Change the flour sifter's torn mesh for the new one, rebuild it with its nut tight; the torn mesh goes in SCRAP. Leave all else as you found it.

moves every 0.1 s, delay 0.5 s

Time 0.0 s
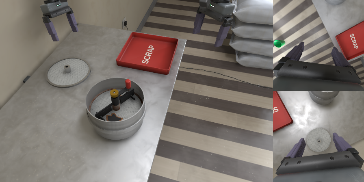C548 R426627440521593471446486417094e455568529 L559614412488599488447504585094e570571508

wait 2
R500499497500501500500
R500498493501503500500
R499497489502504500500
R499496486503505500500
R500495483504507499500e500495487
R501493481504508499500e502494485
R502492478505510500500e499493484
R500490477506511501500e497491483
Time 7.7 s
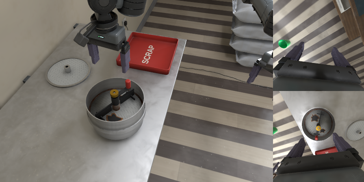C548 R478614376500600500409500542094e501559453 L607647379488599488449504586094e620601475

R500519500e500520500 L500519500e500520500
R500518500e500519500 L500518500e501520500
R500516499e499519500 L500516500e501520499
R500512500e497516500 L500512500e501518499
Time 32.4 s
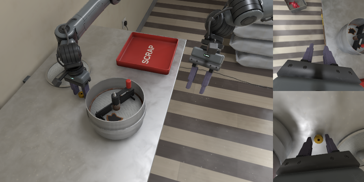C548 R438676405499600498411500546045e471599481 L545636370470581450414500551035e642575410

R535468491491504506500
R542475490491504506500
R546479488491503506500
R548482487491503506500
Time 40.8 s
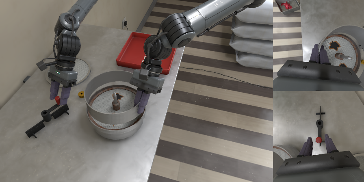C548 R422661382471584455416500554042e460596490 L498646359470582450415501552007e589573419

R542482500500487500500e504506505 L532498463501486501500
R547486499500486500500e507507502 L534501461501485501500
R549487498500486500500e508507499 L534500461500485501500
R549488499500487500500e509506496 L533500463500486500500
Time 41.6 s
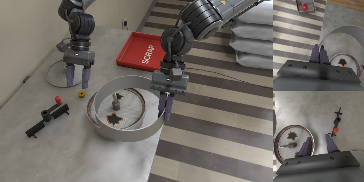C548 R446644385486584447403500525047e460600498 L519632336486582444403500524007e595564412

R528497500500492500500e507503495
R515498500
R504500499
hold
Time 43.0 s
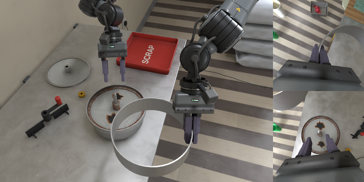C548 R478637384503583445400500495047e467604493 L533632321499582443400500502007e587559415

R500529489
R500534487
R500534487
R500530488
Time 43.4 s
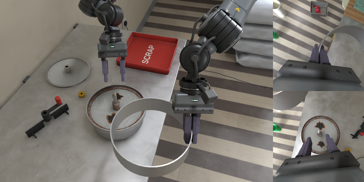C548 R478638384503583445400500495047e467604494 L533632320499582443400500502007e586559415

R500522491e506502496
R500514495500499500467e506502498
R500508497
R500504498
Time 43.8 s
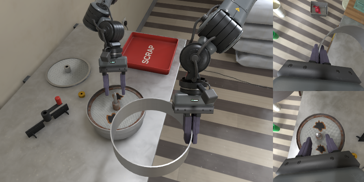C548 R478651379503584445400500495047e468604493 L533632320499582443400500502007e586559415

hold
hold
hold
hold
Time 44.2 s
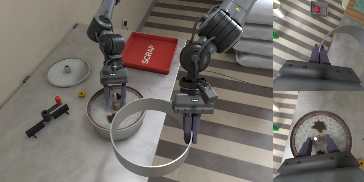C548 R478660376503584446400500495047e470605491 L533631320499582443400500502007e586559415

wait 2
R500485499
R500469499
R499457499
R499452500
R500456500e501494489
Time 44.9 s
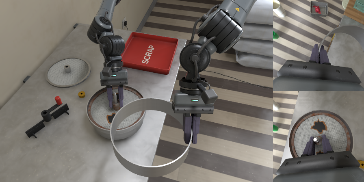C548 R478661376503584445400500495027e470605491 L533632320499582443400500502007e586559415

R501464503e503497491
R506477515500498500500
R510488529500495500500
R514497541500493500500e484504529
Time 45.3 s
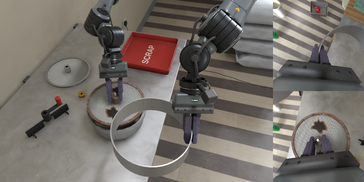C548 R478650376503584445400500495027e469603490 L533632320499582443400500502007e586559415

R516502548500492500500e471496538
R517505551500491500500e465489542
R518507552501491499500e464483543
R519511551501491499500e467480544
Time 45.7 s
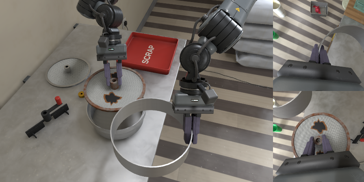C548 R479634379503584445400500493027e469602487 L533631320499582443400500502007e586559415

R518515550500491499500e477485545
R518518550500491499500
R518518549500491500500
R517518548500492500500
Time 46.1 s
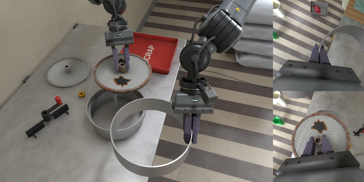C548 R486634399509583445402499482027e458601503 L533632320499582443400500502007e586559415

R516519548500492500500
R516519549500491500500
R516518548500491499500
R516518548500492499500e499479537
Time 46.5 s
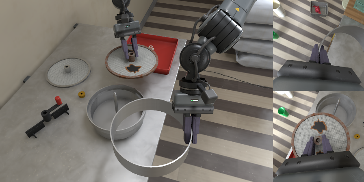C548 R493639419516584447404500471027e448595523 L533632320499582443400500502007e586559415

R516519548500492500500
R517520548500492500500
R515521544500492500500
R511527533500494500500
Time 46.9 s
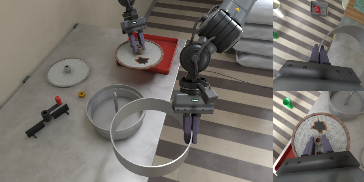C548 R501649443523584450410499457027e445588543 L533632320499582443400500502007e586559415

R507532521500497500500
R504528510501498500500
R501521503501499500520
R499513499500500500500
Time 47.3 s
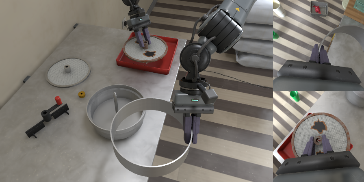C548 R508657465530584454416500446027e444579558 L533632320499582443400500502007e586559415

R499506499
R500502500
hold
hold
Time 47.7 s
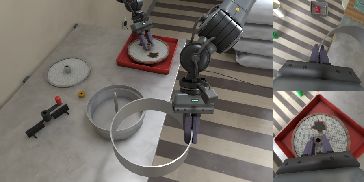C548 R512670476533584456420500440027e448580563 L533632321499582443400500502007e586559415

hold
hold
hold
R495490502500504500500
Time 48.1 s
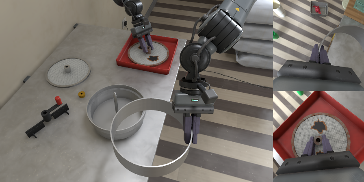C548 R512674476533584456420500440027e450582564 L533632320499582443400500502007e586559415

R489479504500508500500
R479477502500511500500
R469481496500514500500
R460488489499515500500
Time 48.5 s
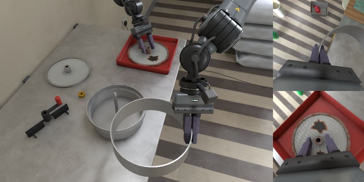C548 R512674476533584456420500440047e450582564 L533632320499582443400500502007e586559415

R453495485499515500500
R449498483500516500500
R448499482500516501500
R449499482500515501500
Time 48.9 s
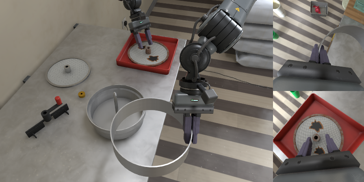C548 R507667477528584453414500449047e445574564 L533632321499582443400500502007e586559415

R449499483499515500500
R449499483499516500500e497495496
R449499483500516500500e500502498
R449500484500515500500
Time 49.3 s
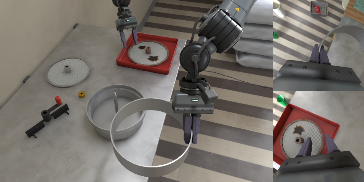C548 R487663471516584448404500471047e438563560 L533632320499582443400500502007e586559415

R448499484500515501500
R449499484500515501500
R449499484500516500500
R450499484500516500500
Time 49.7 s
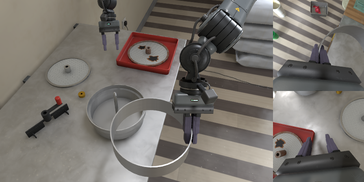C548 R464663463503583445400500495047e436558557 L533632320499582443400500502007e586559415

R452499485500515501500
R460499487500512500500
R470499491500509500500
R484500495
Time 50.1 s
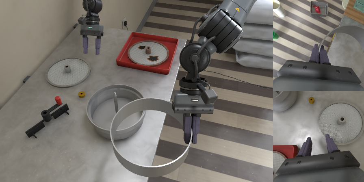C548 R441663456490583446402500519047e436561556 L533632320499582443400500502007e586559415

hold
R500500500
hold
hold
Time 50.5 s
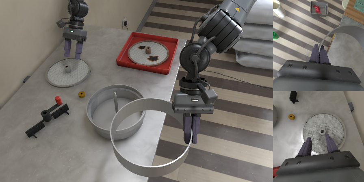C548 R420662449478583449408500540047e438570553 L533631320499582443400500502007e586559415

hold
R499507497500501500500
R498514494
R498520492
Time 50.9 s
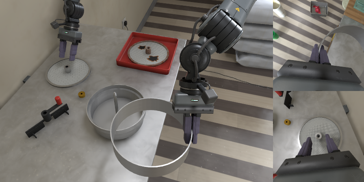C548 R416662448476583450410500543047e438572552 L533632320499582443400500502007e586559415

R497523492
R497519493
R498512495500500500467
R499507497
R499504498
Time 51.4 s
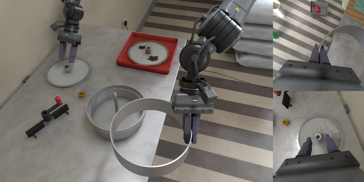C548 R415665447476583450410500544047e439575550 L533632320499582443400500502007e586559415

hold
hold
hold
hold
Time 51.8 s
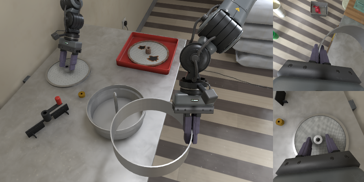C548 R414674444476583450410500544047e442583547 L533631320499582443400500502007e586559415

hold
hold
R503490496500499500500
R508480491
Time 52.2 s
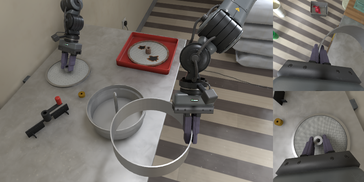C548 R414675443476583450410500544027e443584546 L533632320499582443400500502007e586559415

R515473481500498500500
R523470474500496500500e499502491
R527469469500495500500
R530472467500495500500
R530473466499495500500
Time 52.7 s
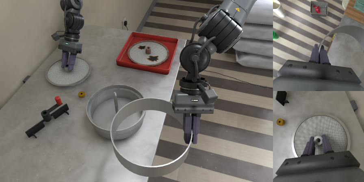C548 R415672442476583450410500543027e442583546 L533632321499582443400500502007e586559415

R531472466499495500500
R531472467500495500500
R531472466500495500500
R530472466500495500500
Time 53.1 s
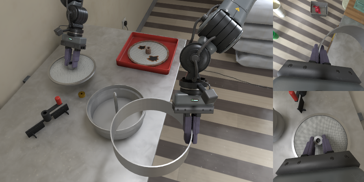C548 R426659431479583449407500538027e442583542 L533632320499582443400500502007e586558415

R531474466500495500500
R531478465500495499500e512510459
R533483465500495499500e515509458
R535490463500495500500e517506459
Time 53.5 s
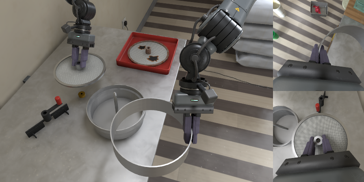C548 R440647416483583447405500531027e443588530 L533632320499582443400500502007e586559415

R535496462500495500500e519504460
R535499462500495500500e520503462
R534499464500495500500
R529499469499496500500
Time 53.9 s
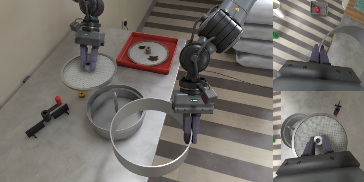C548 R454636401488583446403500523027e447592513 L533632320499582443400500502007e586559415

R521499477499497500500
R511499488 L499500500
hold
hold
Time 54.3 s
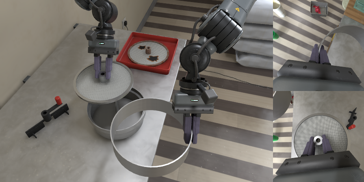C548 R470635384492584446401500515027e455594495 L533632320499582443400500502007e586559415

hold
R500503500
R500507500
R500511500
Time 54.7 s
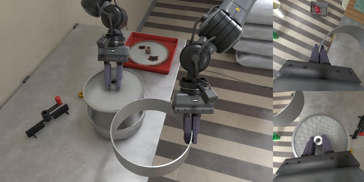C548 R478634375494583445401500512027e461593485 L533632320499582443400500502007e586559415

R499511500
R500510500
R500508500
R500504500
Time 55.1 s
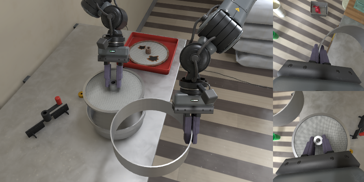C548 R478636376494583445401500512027e461593485 L533632320499582443400500502007e586559415

R500501500
hold
hold
hold
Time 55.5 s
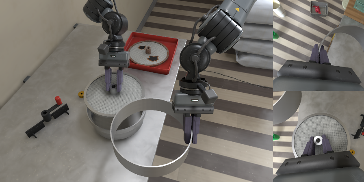C548 R478640376494583445401500512027e461594487 L533632320499582443400500502007e586559415

hold
R500499499
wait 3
R500505500
R500513500
R500522500
R500528500
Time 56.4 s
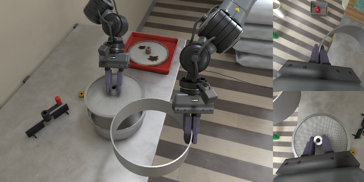C548 R478641376494583445401500512027e461595487 L533632320499582443400500502007e586559415

R500529500
R499526500
R500518500e505506502
R500511500500500500520
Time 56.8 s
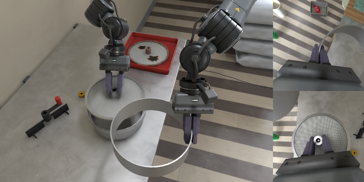C548 R478645376494583445401500512027e461595488 L533632320499582443400500502007e586559415

R500507500
R500504500
hold
hold
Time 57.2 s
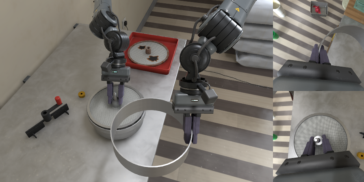C548 R478658376494583445401500512027e462597489 L533632320499582443400500502007e586559415

hold
R499500500
hold
hold
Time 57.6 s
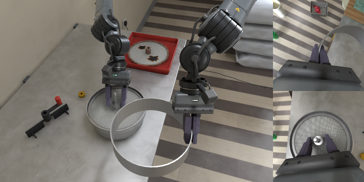C548 R478660376494583445401500512047e463598489 L533632320499582443400500502007e586559415

hold
R500489504500502500500
R500476509500504500500
R500466513500506500500
R500460515500507500495
R493462514500508500500
R483470512500509501500e499501503 L498499501499501501500
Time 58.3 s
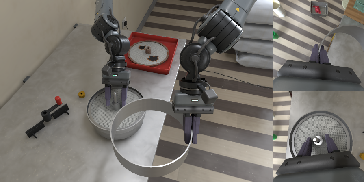C548 R478660376494583445401500512047e463598490 L533632320499582443400500502007e586559415

R471483508500509500500e496499504 L490500509500504501500
R461496504500508500500e491495506 L481502520501507501500
R452505502500508501500e488493509 L471502530501509501500
R450510502500508500500 L465502537501511501500
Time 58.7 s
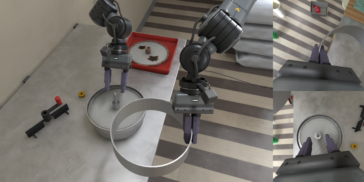C548 R477644382488583445402500521047e461598493 L533632320499582443400500502007e586559415

R451512502500508500500 L463503539500513501500
R451512501499509500500 L462503540501513501500
R452513502499509500500 L462503540501513501500
R454513502499508501500 L462504539501513502500
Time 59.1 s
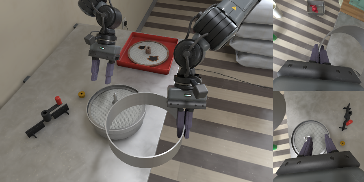C548 R463639385481583447406500534042e458597495 L527632327494582443400500510007e590561414

R461510502500506501500 L468511534501513502500
R472507501500504500500 L475519527501513501500
R485504500 L485530516501510501500
L493537507501507501500
